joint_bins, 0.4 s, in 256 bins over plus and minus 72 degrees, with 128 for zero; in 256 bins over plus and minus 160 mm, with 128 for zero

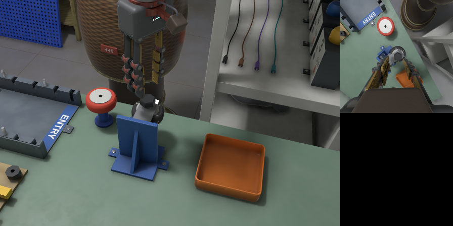R joints -29 20 12 105 0 42 145, 513 266 191, 1 0 -100, -90 43 -1, 44. Torso joints 258. Camera 1018 484 646, -67 -22 -71, -34 94 4

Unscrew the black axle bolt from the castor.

128 132 132 128 129 121 127 86 128
